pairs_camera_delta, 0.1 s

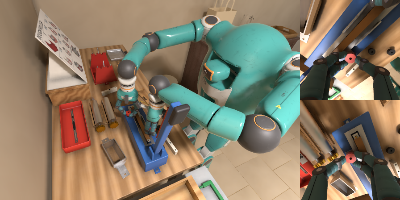R -103 59 753, -8 74 67, 100 7 4, 15, tips 0 -17 145, 12 17 146, -12 13 145. L 13 126 691, -8 74 67, 42 -58 69, 15, tips 0 19 145, 12 -15 146, -12 -11 146. Base. Camera 654, 7 -74 -67

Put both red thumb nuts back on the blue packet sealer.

R: position x=+0 y=+0 z=+2 rotation rx=-1.6 ry=+16.6 rz=+15.1 grip=-15 thumb thumb_x=+0 thumb_y=+20 thumb_z=-9 index index_x=+0 index_y=-17 index_z=-6 middle middle_x=+0 middle_y=-10 middle_z=-4 | L: position x=-2 y=+1 z=+1 rotation rx=-1.9 ry=+20.3 rz=+18.5 grip=-15 thumb thumb_x=+0 thumb_y=-19 thumb_z=-8 index index_x=+0 index_y=+17 index_z=-7 middle middle_x=+0 middle_y=+11 middle_z=-4 | base forward=+0 left=+0 turn_left=+0.0
